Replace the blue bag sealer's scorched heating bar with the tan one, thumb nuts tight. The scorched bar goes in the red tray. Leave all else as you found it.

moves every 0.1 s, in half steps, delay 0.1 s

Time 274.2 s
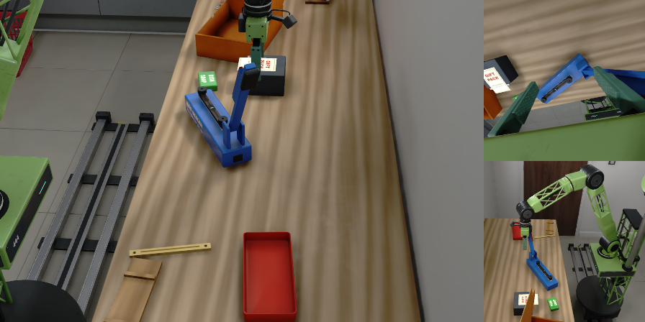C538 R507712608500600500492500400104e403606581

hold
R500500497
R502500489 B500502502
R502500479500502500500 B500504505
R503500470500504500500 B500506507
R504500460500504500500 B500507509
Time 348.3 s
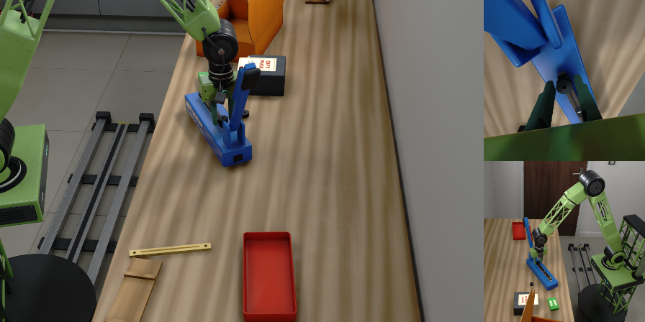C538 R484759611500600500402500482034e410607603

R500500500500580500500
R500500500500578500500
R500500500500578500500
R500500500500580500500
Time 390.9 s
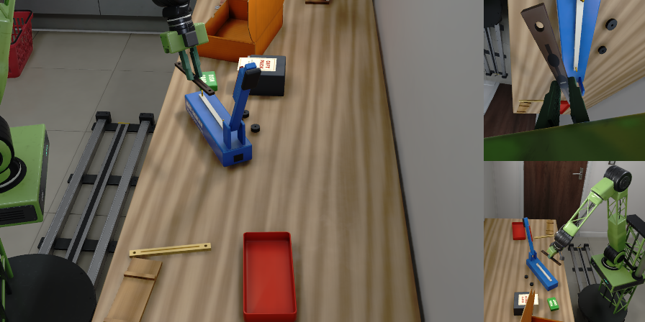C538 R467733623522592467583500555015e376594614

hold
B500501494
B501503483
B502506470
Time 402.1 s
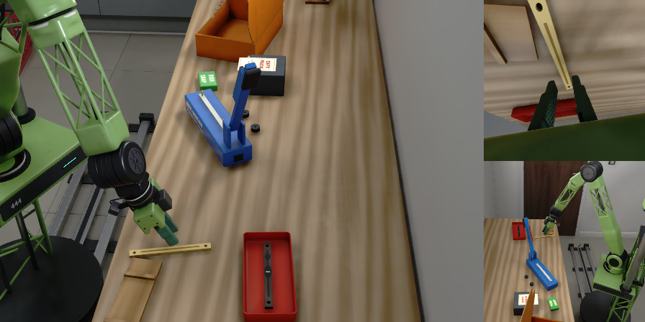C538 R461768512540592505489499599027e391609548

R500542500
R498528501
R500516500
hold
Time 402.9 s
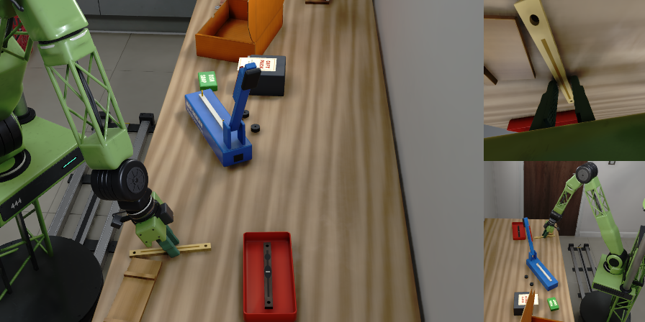C538 R461776512540591505489499599019e398615543

hold
hold
hold
hold
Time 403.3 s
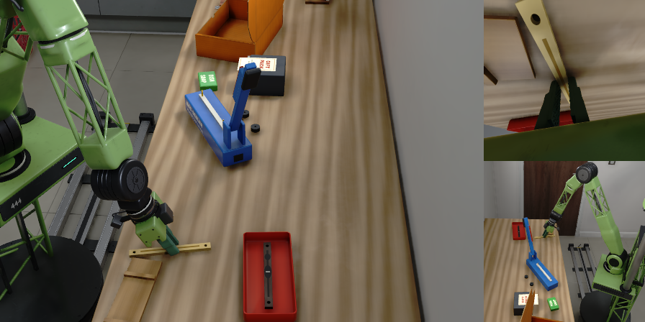C538 R460776512540591505489499599015e398615543

hold
R500488500
R500474500
R500456500
R500444500498494501500
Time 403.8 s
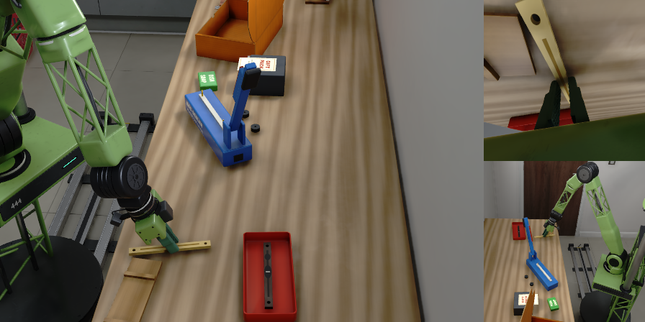C538 R460774512540591505489499599015e396613544

R497432507488474501500
R496428515476454500500
R493434522470442502500
R492446520466436504500
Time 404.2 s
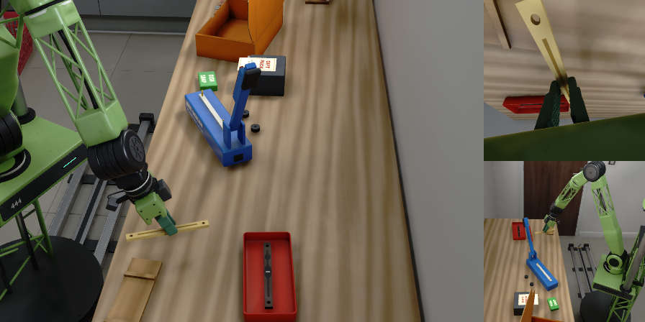C538 R460760513539592504470508595015e387606554

R494450519466434504500
R493450522466432504500
R493450522467432506500
R493450522469434508500
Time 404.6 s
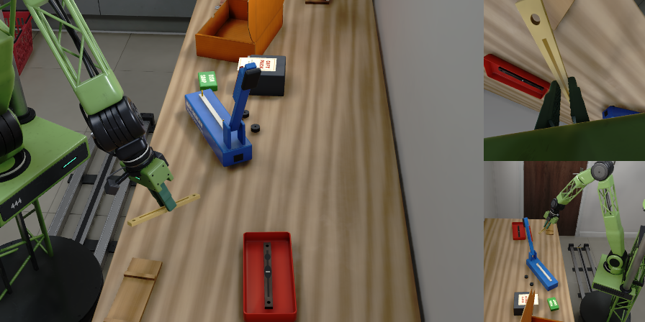C538 R458748518535594498428528564015e379599565

R492450520469434508500
R494452519471436508500
R496462515479450508500
R497476510486466505500
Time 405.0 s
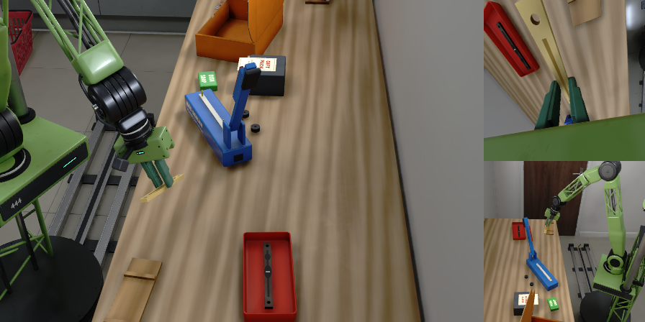C538 R457737522532595493406532514015e371595575

R497490507494482502500
R500498503498496501500
R500500500
hold
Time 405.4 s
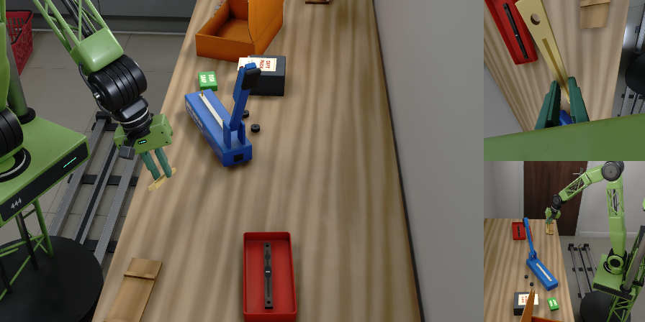C538 R457734524531595492405530496015e369594578

hold
B497506503
B493515507
B487526512
B482536516
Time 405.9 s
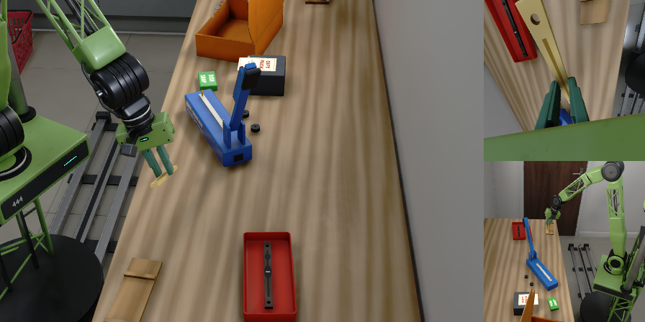C538 R458734528531595492405530496015e370594581

B479545520
B476552523
B475556525
B476559526
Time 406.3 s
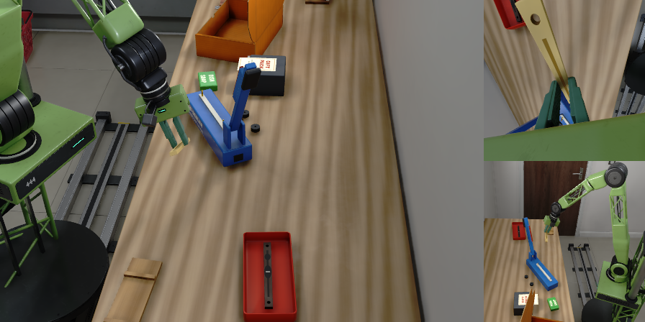C538 R464734557531595494405530490015e373594605

B477559526
B478556524
B481552522
B486546520
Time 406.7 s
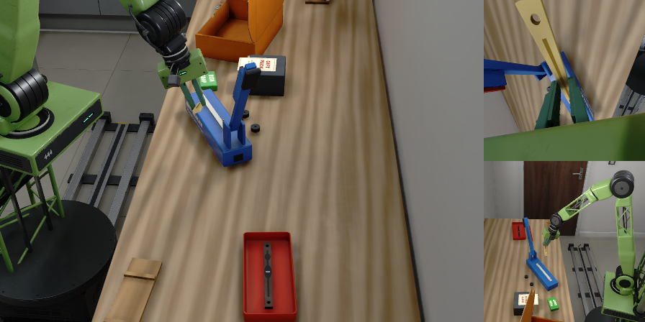C538 R472733597531595496406530483015e378594637

B489538516
B491527512
B495516507
hold
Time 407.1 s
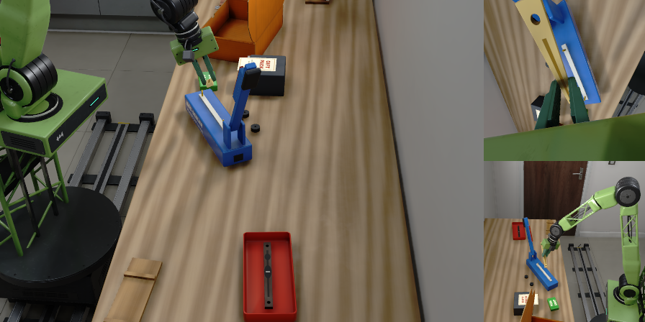C538 R477733623531595497407530478015e381594658

hold
hold
hold
hold
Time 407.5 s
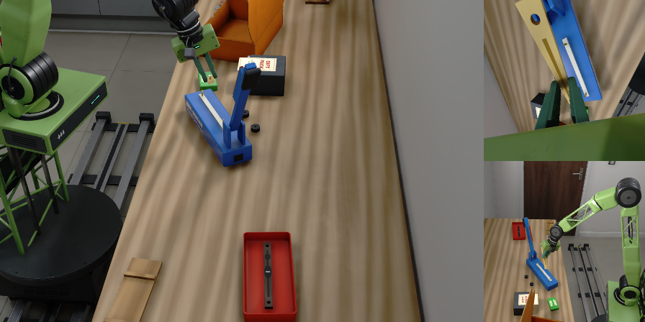C538 R478734624532595498407530478015e381594660

R500502500491482501500
R501506502482464503500
R501510502476448505500
R498512501473434507500
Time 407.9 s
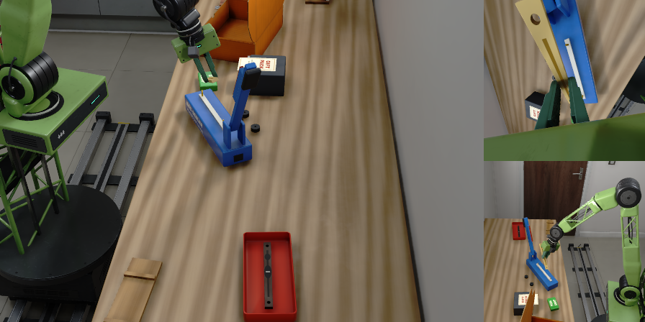C538 R478734625531595496411527464015e382594660

R498512501470430509500
R501512502470430509500
R502512503471428511500
R501512502472428513500
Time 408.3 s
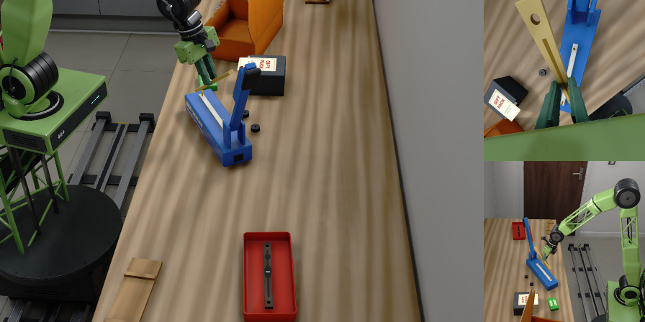C538 R478737625529595490441510420015e384594661

R501510502470430514500
R500510500470430514500
R498510501472430515500
R498510501473430517500
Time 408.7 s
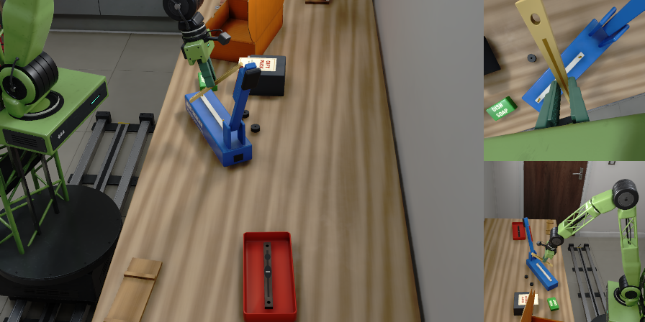C538 R478739626526595484492486401015e387595662

R501510502474430519500
R501510502474430519500
R500510500475430520500
R498508501476430522500
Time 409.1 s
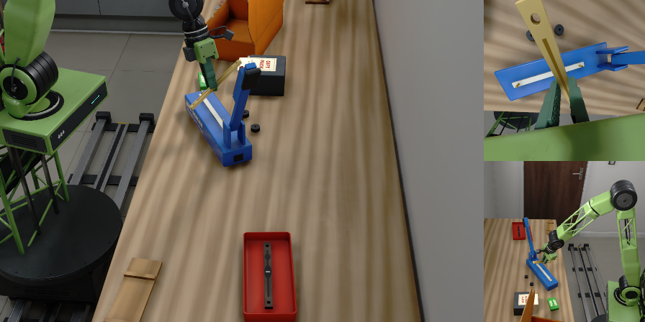C538 R478741626523595478546469417015e389596663

R500508500475430523500
R501508502475430523500
R501510502476432525500
R500510500477432526500
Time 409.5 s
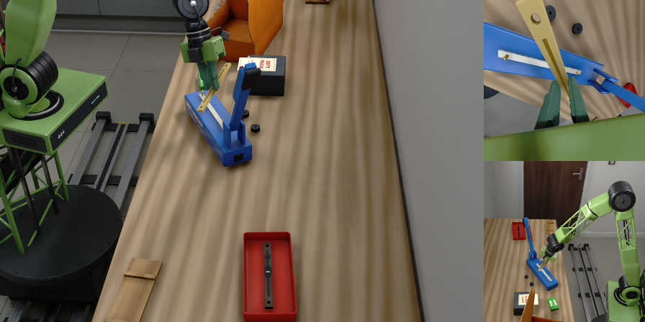C538 R478743626520594472586469459015e392597664

R500510500478432528500
R500514500480432527500
R500524500480436527500
R500532500483444524500
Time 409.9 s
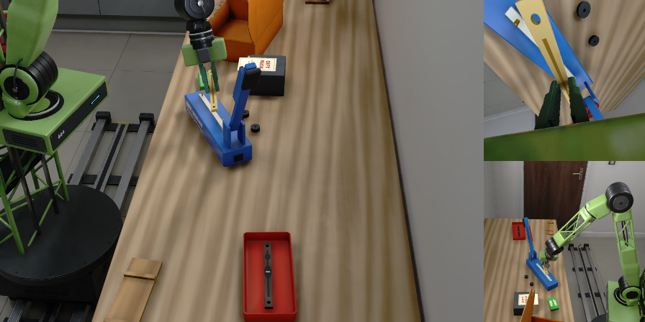C538 R478745626518593466598484506015e396598665

R501534502490468514500
R498532501496490505500
R498522501
hold
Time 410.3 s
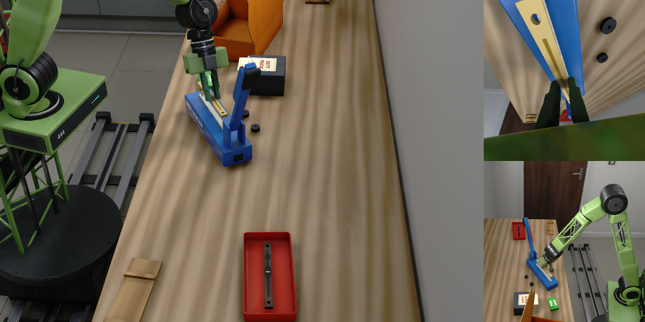C538 R478753626516591463592500539015e403601665

hold
hold
hold
hold
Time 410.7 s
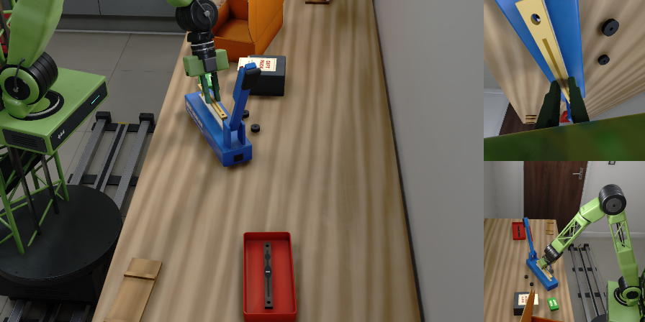C538 R478754626516591463592500539015e404601664

R502500499
R500500497
hold
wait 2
R501504502
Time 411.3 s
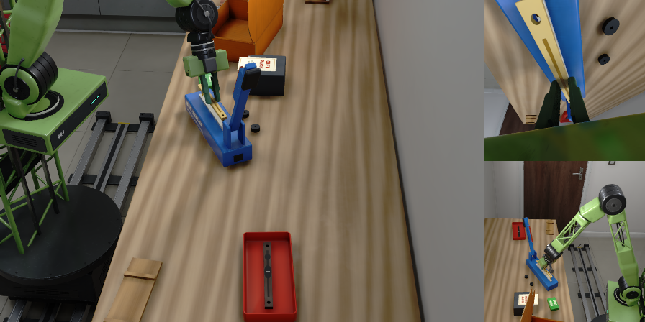C538 R478754626516591463592500539015e404601664

R501508502501498502500
R500512500
R500512500
R500516500
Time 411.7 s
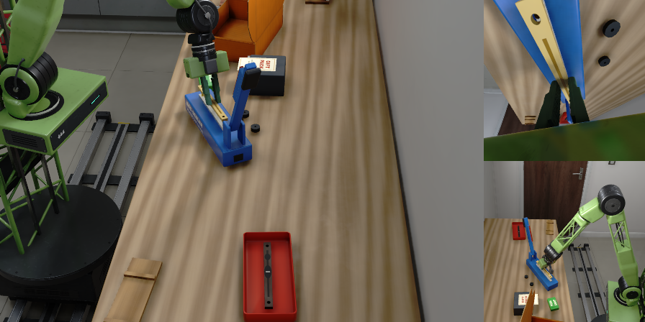C538 R478756626516592463592500540015e405602664

R500520500
R500520500
R498516501
hold
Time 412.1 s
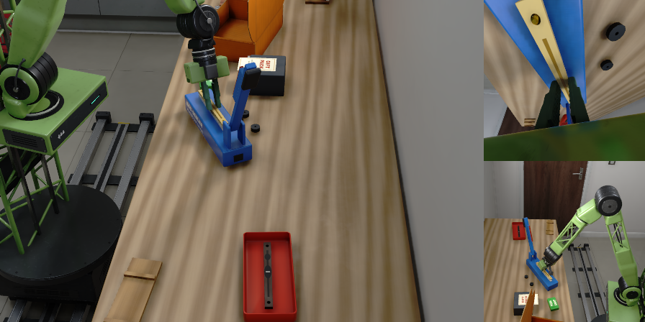C538 R478760626516592463592500540015e408604663

R500502500
hold
hold
R500500500500500500512
hold
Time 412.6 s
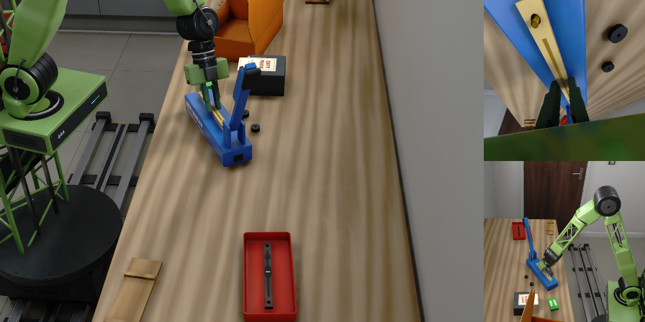C538 R478761626516592463592500540015e409604663

hold
hold
hold
hold
R500490500
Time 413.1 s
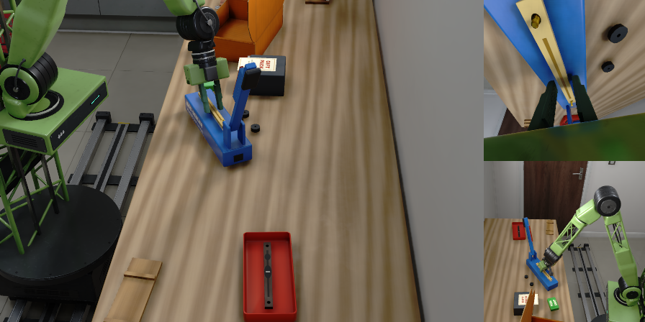C538 R478761626516592463592500540028e409604663

R500478500
R500464503504502499500
R504456502508504501505
R517454500511508502500
